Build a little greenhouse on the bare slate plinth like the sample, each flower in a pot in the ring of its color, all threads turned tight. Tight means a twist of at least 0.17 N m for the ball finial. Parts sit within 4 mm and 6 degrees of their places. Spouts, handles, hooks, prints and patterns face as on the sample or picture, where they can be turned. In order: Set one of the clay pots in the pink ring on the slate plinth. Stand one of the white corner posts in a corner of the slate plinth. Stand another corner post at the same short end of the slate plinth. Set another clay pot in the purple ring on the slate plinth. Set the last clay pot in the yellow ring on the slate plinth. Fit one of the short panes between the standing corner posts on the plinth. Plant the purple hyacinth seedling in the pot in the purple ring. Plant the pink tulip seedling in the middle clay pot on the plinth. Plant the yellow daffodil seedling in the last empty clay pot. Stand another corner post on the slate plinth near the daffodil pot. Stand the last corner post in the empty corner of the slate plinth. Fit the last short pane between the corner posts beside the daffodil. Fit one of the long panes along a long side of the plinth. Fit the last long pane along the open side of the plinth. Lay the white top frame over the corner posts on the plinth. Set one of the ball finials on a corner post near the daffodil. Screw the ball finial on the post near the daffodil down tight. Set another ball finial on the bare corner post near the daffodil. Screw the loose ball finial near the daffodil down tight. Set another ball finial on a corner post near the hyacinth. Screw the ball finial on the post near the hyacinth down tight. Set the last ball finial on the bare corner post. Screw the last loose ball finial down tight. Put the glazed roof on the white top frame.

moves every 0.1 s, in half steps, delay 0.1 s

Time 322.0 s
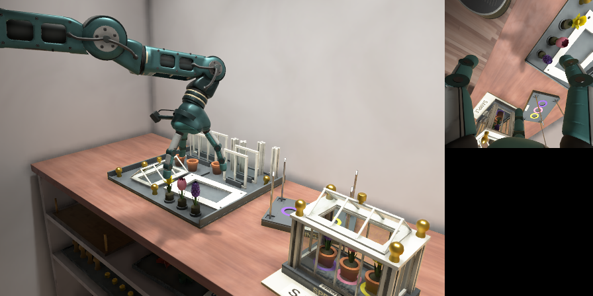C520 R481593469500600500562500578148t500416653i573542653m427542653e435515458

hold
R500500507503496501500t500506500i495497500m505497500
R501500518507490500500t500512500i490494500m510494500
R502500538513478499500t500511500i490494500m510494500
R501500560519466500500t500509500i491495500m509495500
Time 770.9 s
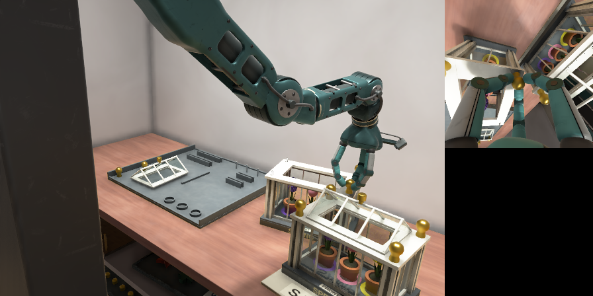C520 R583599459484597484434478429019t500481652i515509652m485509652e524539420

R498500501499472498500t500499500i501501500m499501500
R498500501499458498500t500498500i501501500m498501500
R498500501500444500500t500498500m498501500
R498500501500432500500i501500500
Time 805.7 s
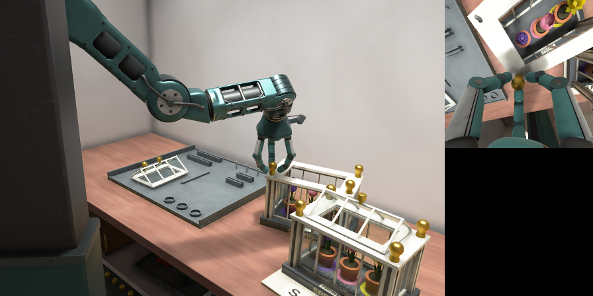C520 R537599484504600506508506400029t500477653i520511652m481511653e473542443

R497498502476390487500
R494498501476388484500
R493500500480388482500
R496500500485390479500
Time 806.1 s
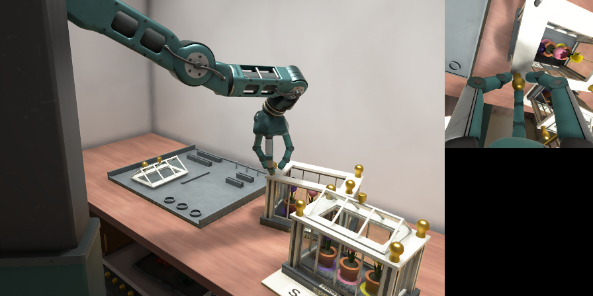C520 R537599485513599494576486437029t500477652i520511652m481511653e483525452

R496502498490390480500
R498500497494388487500
R500500496499386494500
R501500497500386500500
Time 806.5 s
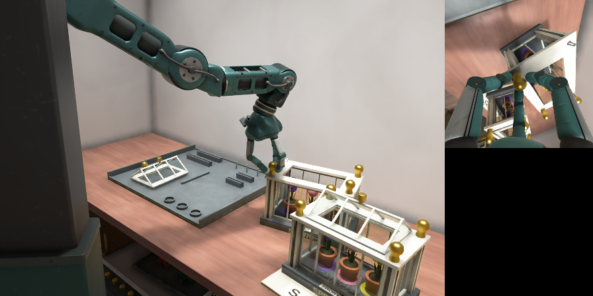C520 R537599484528596504595471512029t500477652i520511652m481511653e478530455

R501500497498386501500
R503500498500386500500
R502500499500386500500
R503500501500386500500
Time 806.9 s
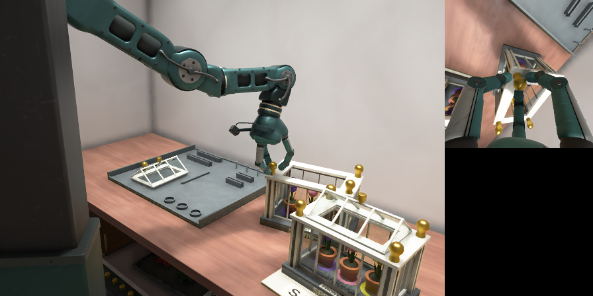C520 R537599484517596524556471578029t500477652i520511652m481511653e478530455

R504498502499386498500
R503500501499386498500
R503500501500388500500
R503500501500388500500
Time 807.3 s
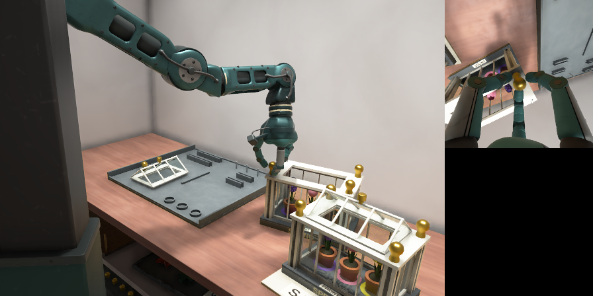C520 R537599484494596528480471594029t500477652i520511652m481511653e478530456

R502500503499386498500
R500502504499384498500
R500500504500388500500
R501498502500406500500
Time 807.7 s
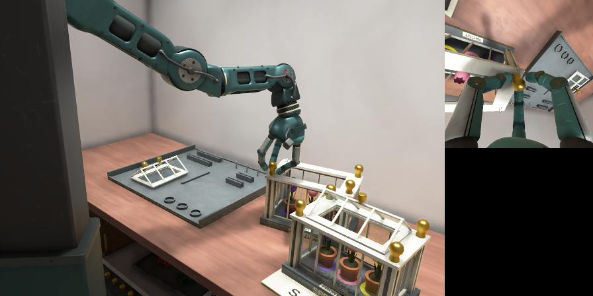C520 R537599485475596515418471549029t500477652i520511652m481511653e478530456

R501500502500428500500
R500500500500458500500
R500500500
hold
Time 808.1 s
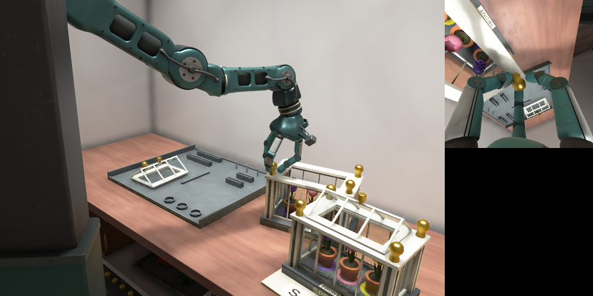C520 R537599485471596500404471501029t500477652i520511652m481511653e478529456

hold
R500500500502504499500t500502500i498499500m503498500
R499500498500506500500t500504500i496498500m505497500
R499500498500510500500t500504500
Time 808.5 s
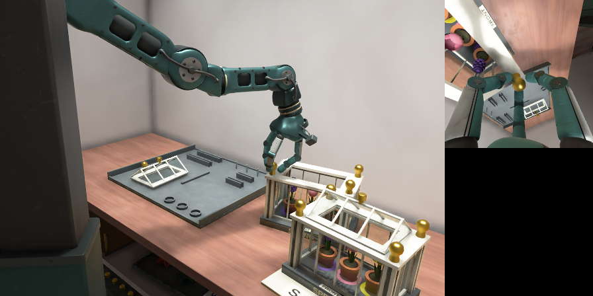C520 R537599485471596500404471500028t500477652i519511652m481511653e478530456

R500498500500516500500t500504500i496498500
R499500498500528500500t500504500i496498500m501500499
R501500497500542500500t500501500i499500500m502499499
R501500497500554500500t500503499i496498498m507496497
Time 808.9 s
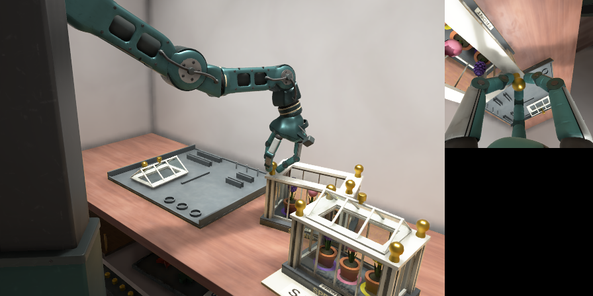C520 R537599485471596504405471512021t500481653i516509653m483510653e478530456

R499498498500564500500t500505497i492496496m511494495
R498498497500582500500
R498498497500600500500i493496496
R497498495501610502500t500505498
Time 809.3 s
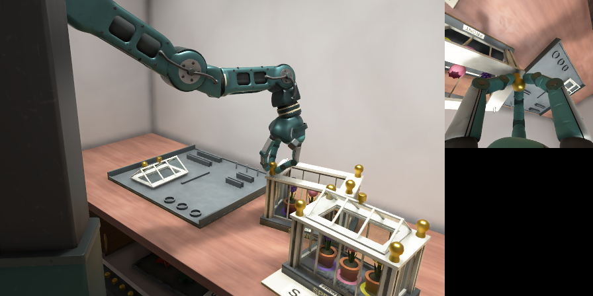C520 R537600485476596517421471554018t500482652i515508652m485509653e478530455

R495498496501612502500t500506498i492496496m510494495
R496496498499612503500t500507497i491495495m512493494
R496496498499612503500i490495495
R495496499500612500500
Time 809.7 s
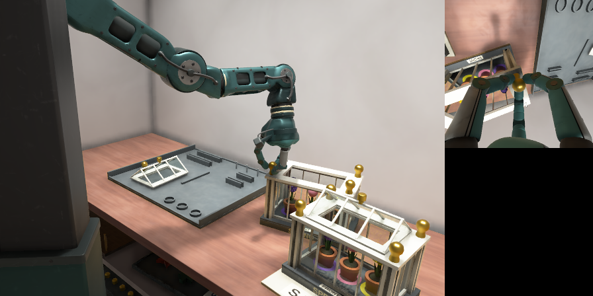C520 R537600485495595529484470594018t500483652i515508652m485509653e478531455

R495496499500612500500
R496496500501612502500
R496496500501612502500
R496496500501612502500
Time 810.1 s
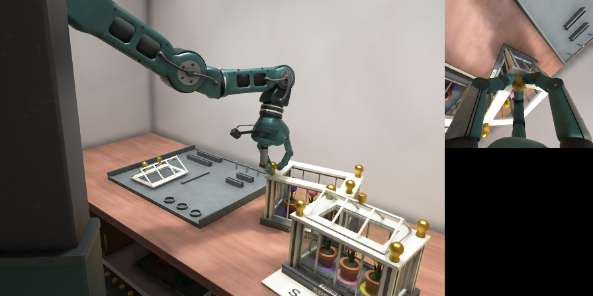C520 R537600485518595524557470577017t500483652i515508652m485509653e478531455

R497496502501614502500
R497496502503614501500
R497496502503612501500
R499496503503610501500
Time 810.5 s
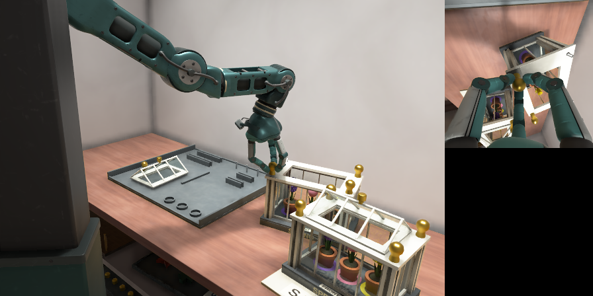C520 R537600485529596504595470511017t500483652i515508652m485509653e477531455

R499496503503612501500
R499496503503614501500
R501496502503614501500
R501496502502614499500
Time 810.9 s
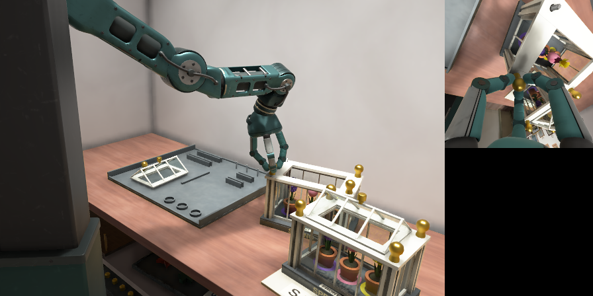C520 R537600485523596482574471440017t500483652i515509652m485508653e478531455

R501496502502612499500
R503496501502612499500
R503496501502612499500
R503496501501614497500
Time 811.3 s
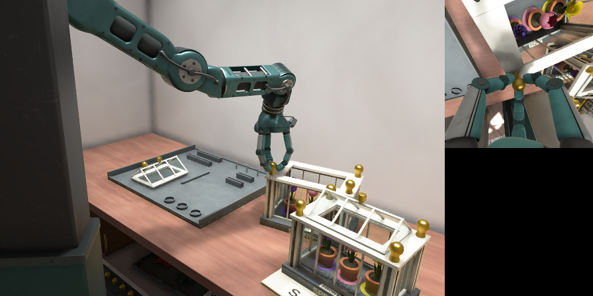C520 R537600485502596471508471405017t500482652i515508652m486508653e478530455

R504496500501610497500
R504496500501594497500
R502496499501572497500
R503496501501540497500
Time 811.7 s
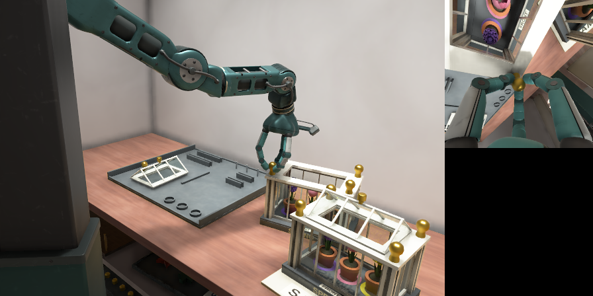C520 R537600485481596477440470426017t500482652i515508652m486508653e478530456

R503496501501516497500
hold
hold
R501496502500492500500t500506497i492496496m508495496
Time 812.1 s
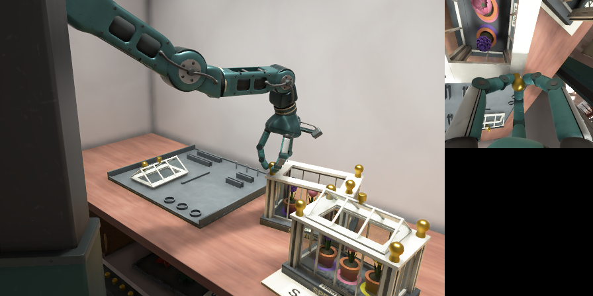C520 R537600485478596481427471438017t500482652i515508652m486508653e478530455

R501496502500484500500t500502499i497499499m503498499
R501496502500472500500t500499500i501500500m499500500
R499496503500462500500t500499500i501501500
R497496502500448500500t500498500i501501500m499501500
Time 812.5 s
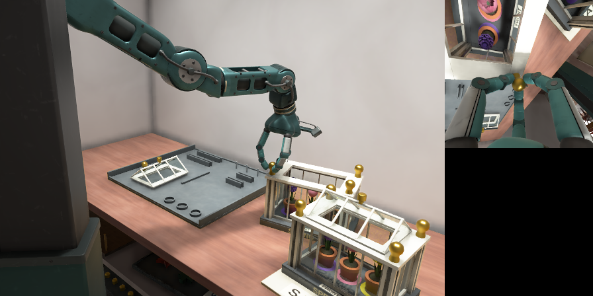C520 R537600485480596479434471431020t500482652i515509653m484509653e478530456

R496498500500436500500t500498500i502501499m499501499
R496500500500416500500t500497500i502501499m498501499
R496498500500398500500
R496498500500390500500t500499500m498501500
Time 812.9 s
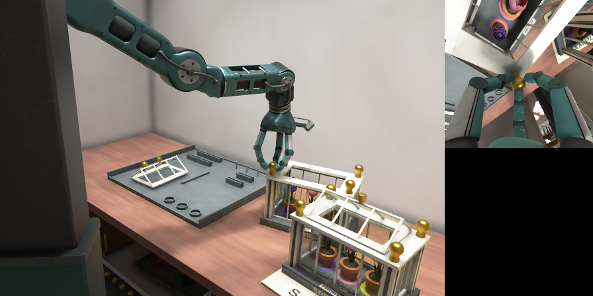C520 R537599485492596472472471408025t500479652i518510652m482510653e478531456

R495500499500388500500
R496500498500388500500
R498500497500386500500
R498500497498388501500
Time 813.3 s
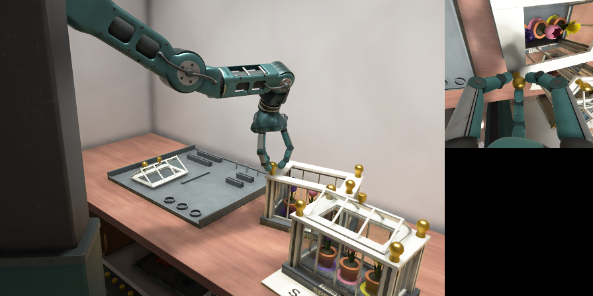C520 R537599485515596475547471416027t500478652i519511652m481511653e477531455

R498500497498388501500i501500501
R498500497500386500500
R500500496500388500500
R500500496498388501500
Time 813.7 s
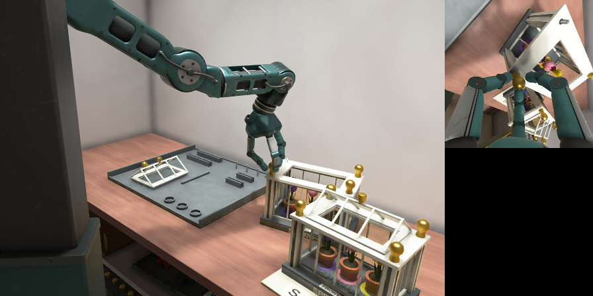C520 R537599485529596494593471477028t500478652i520511653m481511653e478531455

R501498497498388501500
R502498499500388500500
R502500499500386500500
R502500499499386498500
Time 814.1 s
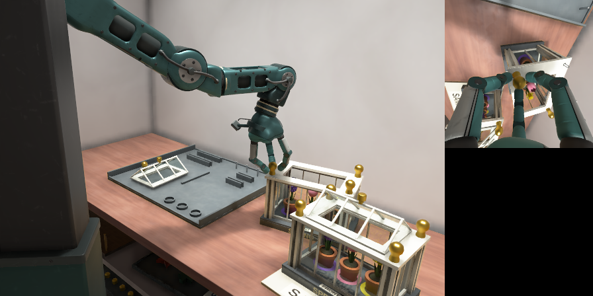C520 R537599484524596516581471551028t500478652i520511653m481511653e478530455

R502500499499388498500
R503500501499388498500
R503498501500386500500
R503498501500386500500
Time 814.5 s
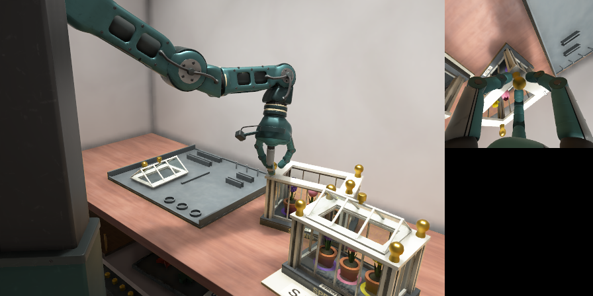C520 R537599484506596529518471594028t500478652i520511653m481511653e478530455

R503500501499388498500
R502500503499388498500
R502500503499388498500
R502500503499388498500
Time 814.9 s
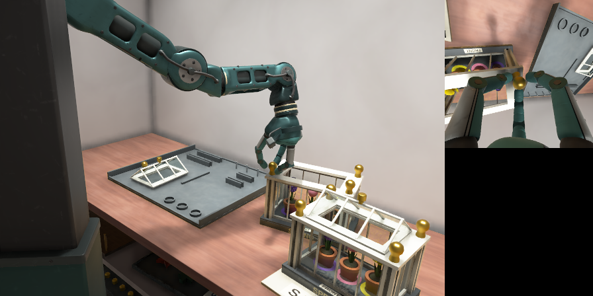C520 R537599485483596524443471577028t500478652i520511653m481511653e478530456

R500500504499390498500
R499500503500406500500
R501500502500428500500
R500500500500460500500
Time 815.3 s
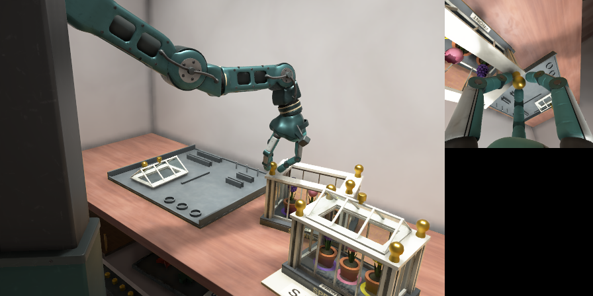C520 R537599485472596505406471516028t500478652i520511653m481511653e478530456

R500500500502486499500
hold
R499500498500500500500
hold
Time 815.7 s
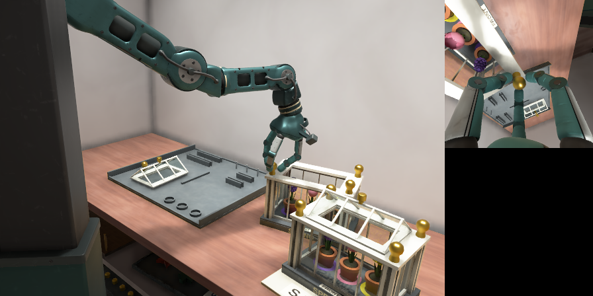C520 R537599485472596500404472499028t500478652i520511653m481511653e478530455

Rt500502500i497498500m503498500
R500500500500504500500t500505500i495497500m505497500
R500500500500506500500i495497500
R500500500500510500500t500505500i495497499m501499499
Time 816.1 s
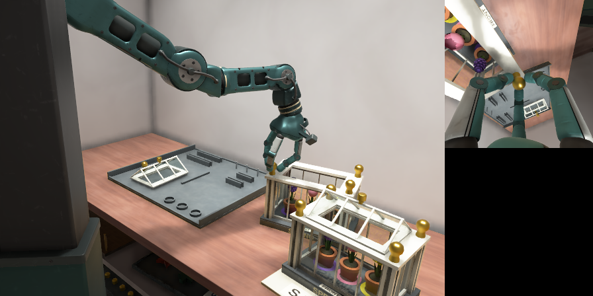C520 R537599485471596500404471500023t500480652i517510653m483510653e478530456

R499500498500516500500t500502499i495497498m505497498
R499500498500528500500t500505497i491495495m509495495
R499500498500542500500m510494495
R499500498500554500500
